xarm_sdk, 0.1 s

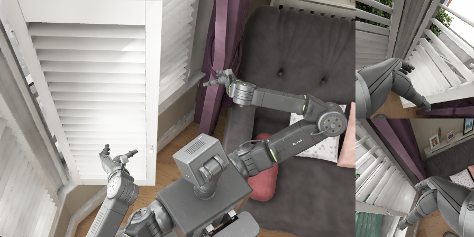R 381 -270 1412, 68 49 -54, 31 -87 -38, 81, tips 13 -10 103, 18 89 104, 3 90 105, -11 90 102, -24 88 86. L 287 166 1488, 43 -76 -48, -72 -61 32, 81, tips 13 10 103, 18 -89 104, 3 -89 105, -11 -90 102, -24 -88 86. Camera -271 416 2893, 35 -29 -89, -56 -83 6
right.set_servo_cartesian([381.1, -270.4, 1411.8, -145.0, -48.3, -7.8])
right.set_gripper_position(850)
right.move_thumb(12.5, -10.3, 103.3)
right.move_index(17.7, 89.0, 104.3)
right.move_middle(3.3, 89.6, 105.3)
right.move_ring(-10.5, 89.9, 102.2)
right.move_little(-23.6, 87.9, 85.8)
left.set_servo_cartesian([287.1, 165.6, 1487.7, 146.0, -54.8, -21.0])
left.set_gripper_position(850)
left.move_thumb(12.6, 10.3, 103.3)
left.move_index(17.7, -89.0, 104.3)
left.move_middle(3.3, -89.5, 105.3)
left.move_ring(-10.6, -90.1, 102.1)
left.move_little(-23.6, -87.9, 85.7)

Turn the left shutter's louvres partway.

right.set_servo_cartesian([407.2, -262.4, 1423.6, -155.3, -53.0, 7.7])
left.set_servo_cartesian([302.9, 156.1, 1499.3, 162.0, -58.2, -41.4])
